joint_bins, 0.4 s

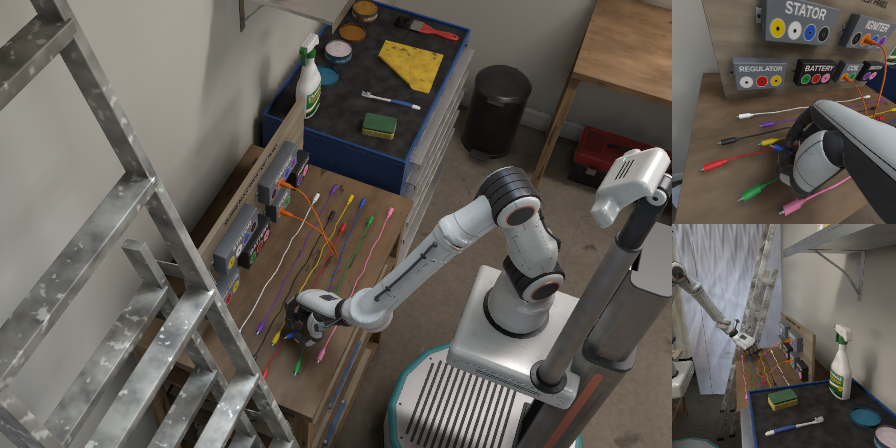R joints -41 18 127 -91 37 150, 555 288 26, 24 33 -91, 78 -63 -2, 0, tips 25 60 154, 25 86 156, 9 64 88, -14 62 79, -32 60 72. Torso joints 517. Base. Camera 177 1174 1737, 20 -58 -79, -92 -38 5

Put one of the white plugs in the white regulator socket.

121 139 106 168 110 81 1 128 129 127 128 126 127 128 128 128 128 128 128 128 128 128 128 128 128 128
